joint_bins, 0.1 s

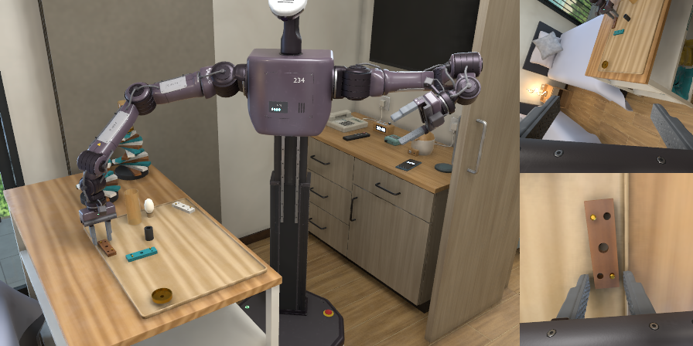R joints 42 77 -77 60 -54 10 -148, 358 -622 27, 4 3 -100, 67 -74 0, 40. L joints 92 100 -69 107 -78 60 158, 387 332 473, 20 -84 -50, -55 33 -77, 110. Torso joints 865. Base. Camera 1786 101 951, -91 -11 -41, -12 99 0

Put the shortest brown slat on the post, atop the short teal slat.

128 128 128 128 128 128 128 0 128 128 128 128 128 128 128 255 128 128 128 128
